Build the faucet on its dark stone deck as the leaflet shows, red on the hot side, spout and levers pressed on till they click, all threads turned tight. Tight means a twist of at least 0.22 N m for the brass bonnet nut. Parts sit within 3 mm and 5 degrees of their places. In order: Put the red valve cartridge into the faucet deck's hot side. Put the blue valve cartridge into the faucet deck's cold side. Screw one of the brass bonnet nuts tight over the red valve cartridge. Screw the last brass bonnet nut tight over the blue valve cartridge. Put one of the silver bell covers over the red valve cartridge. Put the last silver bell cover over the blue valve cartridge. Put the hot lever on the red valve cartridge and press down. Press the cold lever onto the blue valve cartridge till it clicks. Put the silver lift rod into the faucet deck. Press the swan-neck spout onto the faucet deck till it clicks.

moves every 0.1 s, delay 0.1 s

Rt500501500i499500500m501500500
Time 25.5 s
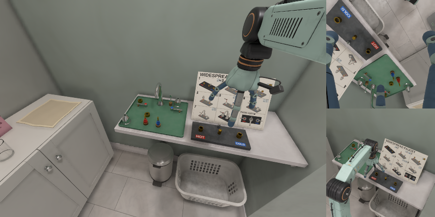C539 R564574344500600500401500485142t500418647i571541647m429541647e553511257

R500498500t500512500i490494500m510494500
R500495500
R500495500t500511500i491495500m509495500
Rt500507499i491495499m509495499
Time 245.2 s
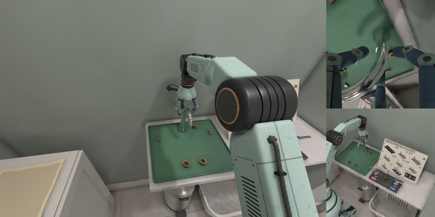C539 R531615386500600499579500561046t500469647i527516646m473516646e544538302

R500513500
R500506500
R500502500
hold
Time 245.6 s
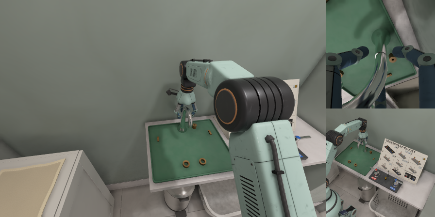C539 R531619386500600500579500561046t500469647i527516646m473516646e544538302

hold
Rt500505500i496498500m503498500
hold
Rt500505500i496498500
Rt500505500i496497500m503498500
Rt500505500i496497500m503498500
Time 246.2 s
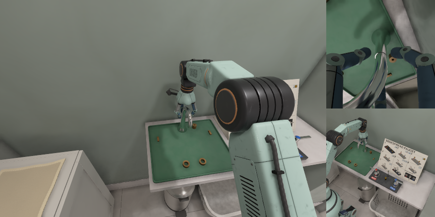C539 R531619386500600500579500561039t500473647i524514646m476514646e544538302

Rt500505500m503498500
Rt500505500i496498500m503498500
Rt500505500i496498500m503498500
Rt500505500i496498500m503498500
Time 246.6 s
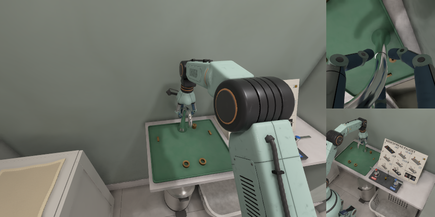C539 R531619386500600500579500561029t500479647i520511646m479512646e544538302

Rt500505500i496498500m503498500
Rt500505500i496498500m503498500
Rt500501500i496498500m503498500
Ri496497500m499501500
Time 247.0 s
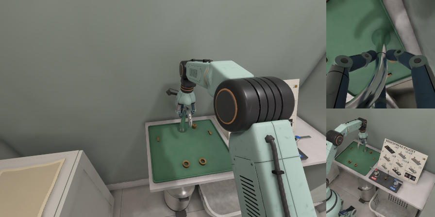C539 R531619386500600500579500561020t500484647i515509647m482510646e544538302

Rt500505497i495496497m504498498
Rt500520489i478487485m522488487
Rt500528483i470482475m531482477
R500498500m529483479
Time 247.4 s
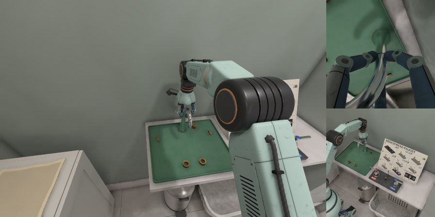C539 R531619386500600500579500561015t500487646i512507646m484509645e544538302

R500493500i472483477
R500487500t500526483i470482475m530482476
R500482500t500529480i467481470m534480472
R500479500t500532477i464479465m537478467
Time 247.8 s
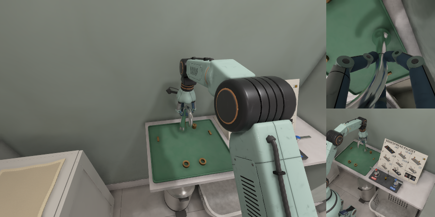C539 R531616386500600500579500561014t500488646i512507645m485509645e544538302

R500477500t500533475i463478463m538477464
R500479500
R500482500i464479464
R500487500
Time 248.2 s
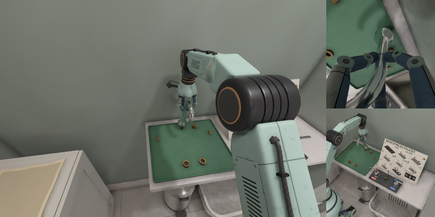C539 R531608386500600500579500561013t500488645i511507645m484509645e544537301

R500493499
hold
hold
R507490496
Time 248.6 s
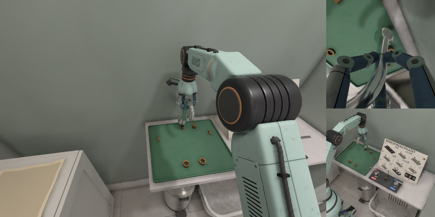C539 R531605386500600500579500561013t500488645i511507645m484509645e544536300

R516482490
R528480483t500532476i464479466
R538483477498500499500
R544486473
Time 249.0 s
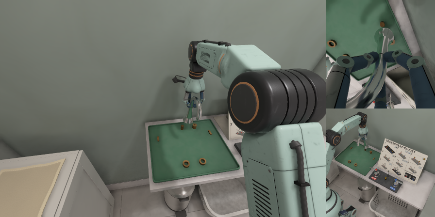C539 R540599381500600500579500561013t500488645i511507645m484509645e547532296

R545488473498500499500
R545489472498500500500
R545489473498500500500
R545489473498499499500
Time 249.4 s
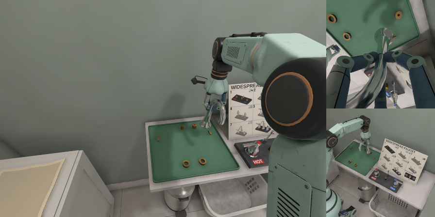C539 R559594369500600498579501561013t500488645i511507645m484509645e554523285

R545489473497499499500
R545489473497500499500
R545490473
R545490473498500499500
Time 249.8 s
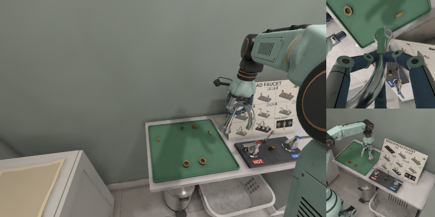C539 R579590357500600495579503562013t500488645i511507645m484509645e558519277

R546490473497500499500
R546492475
R547493476498500498500m538476463
R548497478498499498500
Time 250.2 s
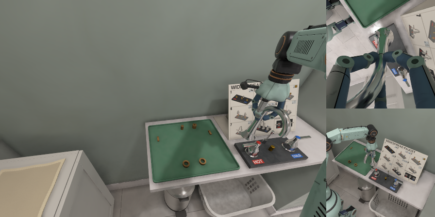C539 R599587346501600493579504561013t500488645i511507645m484509645e562517271

R549501481498499499500
R549507486498500499500
R548514491498500499500
R545522496
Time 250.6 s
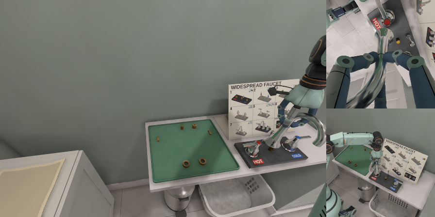C539 R621589338502600491578504562013t500488645i511507644m484508645e568518272

R542527499
R530526500
R518522500
R506513500
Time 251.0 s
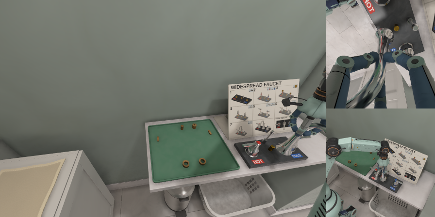C539 R636600337502600490578505562013t500488645i511507644m484508645e578523278

hold
hold
R500498500t499532476i465479467m539477462
R500499501
R499500507
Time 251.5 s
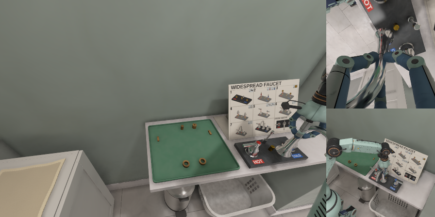C539 R637603337502600491578504562013t500488645i511507645m484508645e579523279

R497500513
R496501518
R496502519
R497502516500500501500
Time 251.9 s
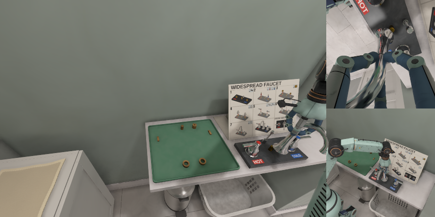C539 R636603342502600490578504562013t500488645i511507645m484509645e580526282

R497502512
R498503506
R499505502
R500505500
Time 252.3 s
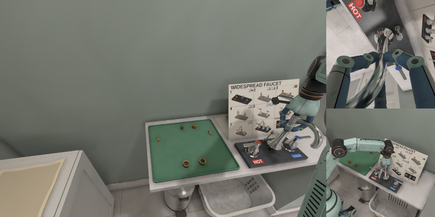C539 R635605348501600491578505562013t500488645i511507645m484509645e581528285

R500504500
R500504499
R500505499
R500505500
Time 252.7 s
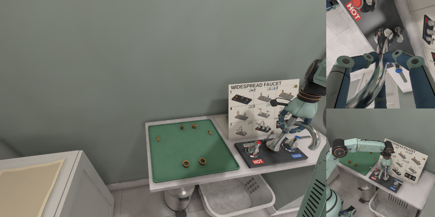C539 R635608348501600491578505562013t500488645i511507645m484509645e582529286

R500506500
R500507500
R500507500
R500507500
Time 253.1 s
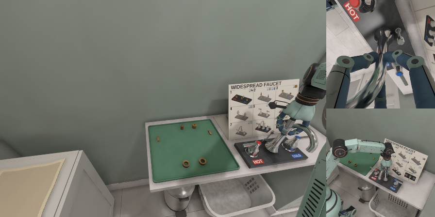C539 R635611348501600491578505562013t500488645i511507645m484509645e582529286

R500506500
R499506500t499532476i465478468m539476461
R499506500
R500504500t499532476
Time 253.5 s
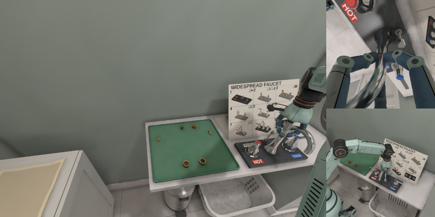C539 R635614348501600491578505562013t500488645i511507645m484509645e582530287

Rt499532476
Rt499532476i466479469
Rt499532476
Rt499532476
R500506500t499532476
R500509500t499532476
R500514500t499532476
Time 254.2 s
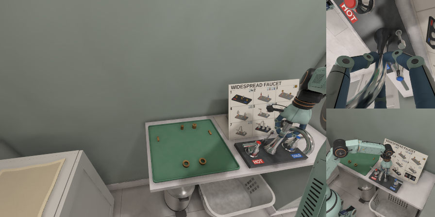C539 R635615348502600491578504562013t500488645i511507644m484508645e583530287

R500519500i464479465m539479465
R500519499
R500517500
R500511500
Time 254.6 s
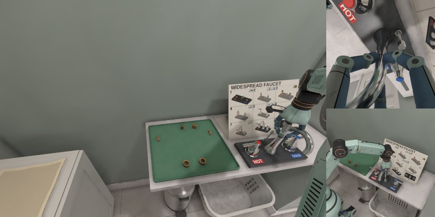C539 R636616348502600492578503562013t500488645i510507643m484508645e583530288

R500505500
R500499500
R500495500
R500495500
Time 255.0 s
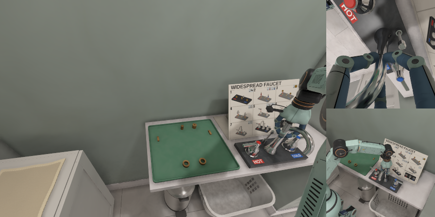C539 R635615348502600491578505562013t500488645i511507644m484509645e582530287

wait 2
R500498500t500518490i479487486m523487486
R500499500t500501500i499500500m501500500
Rt500498500i501501500m498501500
Rt500496500i503502500m497502500
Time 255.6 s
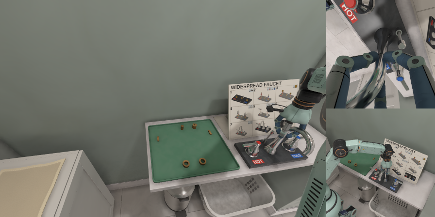C539 R635615348502600491578505562016t500486646i512508645m483509646e582530287

Rt500488499i509505500m492505500
Rt500482500i515508501m487508500
Rt500486500i512506501m491506500
Rt500493500m497502500
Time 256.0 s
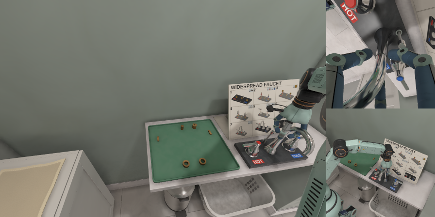C539 R635615348501600491578505562040t500472646i522513645m474515646e582530287

Rt500499501i503501501m501500501
R500497500
R500493500
R500486499
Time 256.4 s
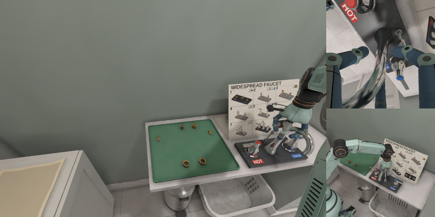C539 R635614348501600491578505562047t500469647i527515647m473516647e582530287

R500478499
R500468500
R500462500
R500459500
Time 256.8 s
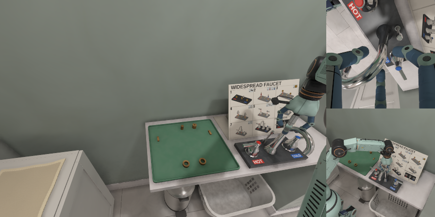C539 R635603348502600491578505562046t500469647i527515647m473516647e582528286

R500458500
R500459499501500500500
R500461498502500500500
R501466493502500501500
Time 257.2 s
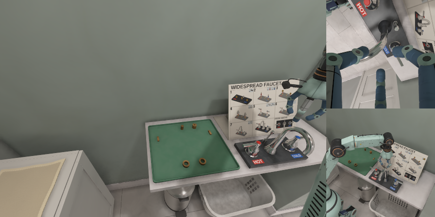C539 R635584347502600492578504562046t500469647i527515647m473516647e581527284

R502474485503500501500
R504484475503500501500
R505492467503500500500
R504497468503500500500
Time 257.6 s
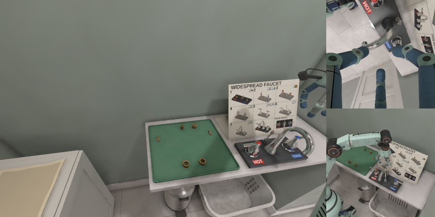C539 R636575339500600496578502562046t500469647i527515647m473516647e580523278

R503499474503500501500
R502500485
hold
hold
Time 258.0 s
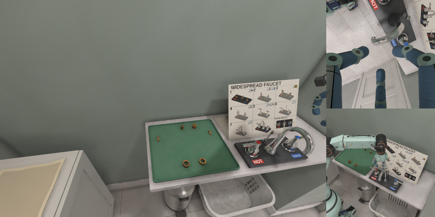C539 R638574330500600500578500562046t500469647i527515647m473516647e575518270

hold
hold
hold
hold
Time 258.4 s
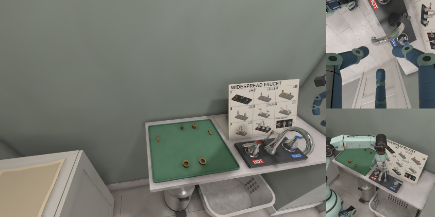C539 R638574330500600500578500562046t500469647i527515647m473516647e575518270

hold
hold
hold
hold
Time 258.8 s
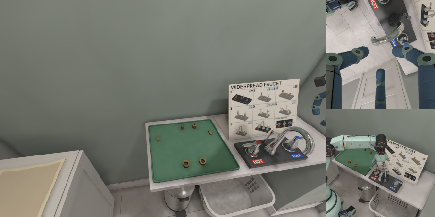C539 R638574330500600500578500562046t500469647i527515647m473516647e575518270

hold
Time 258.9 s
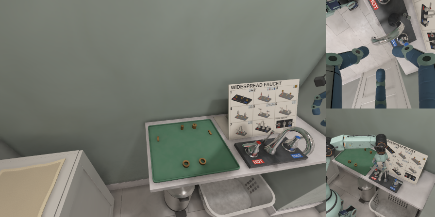C539 R638574330500600500578500562046t500469647i527515647m473516647e575518270

hold
hold
hold
hold
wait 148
done
